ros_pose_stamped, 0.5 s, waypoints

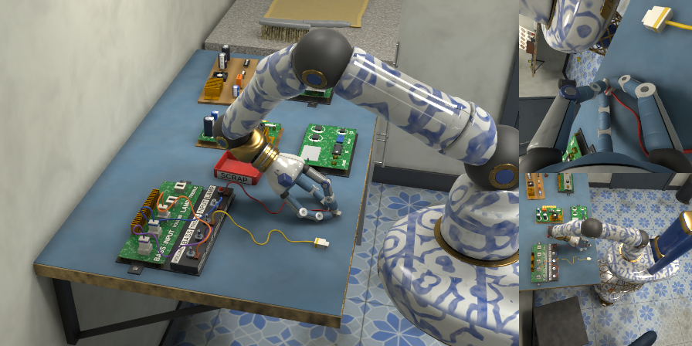R 342 -84 18, -84 9 -54, 54 -6 -84, 10, tips 0 -7 145, 15 6 147, -15 6 147. Base. Camera 234 990 830, 19 -80 -56, -97 -23 1
pose: {position: {x: 0.3420, y: -0.0836, z: 0.0183}, orientation: {x: -0.653, y: -0.586, z: 0.321, w: 0.356}}
gripper: {position: 0.0105}
thumb: {thumb_x: 0.0000, thumb_y: -0.0071, thumb_z: 0.1454}
index: {index_x: 0.0151, index_y: 0.0061, index_z: 0.1470}
middle: {middle_x: -0.0151, middle_y: 0.0061, middle_z: 0.1470}
base: {forward: 0.0000, left: 0.0000, turn_left: 0.000}

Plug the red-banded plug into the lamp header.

pose: {position: {x: 0.3417, y: -0.0837, z: 0.0188}, orientation: {x: -0.653, y: -0.586, z: 0.321, w: 0.356}}
gripper: {position: 0.0007}
thumb: {thumb_x: 0.0000, thumb_y: -0.0138, thumb_z: 0.1472}
index: {index_x: 0.0094, index_y: 0.0071, index_z: 0.1461}
middle: {middle_x: -0.0094, middle_y: 0.0072, middle_z: 0.1461}
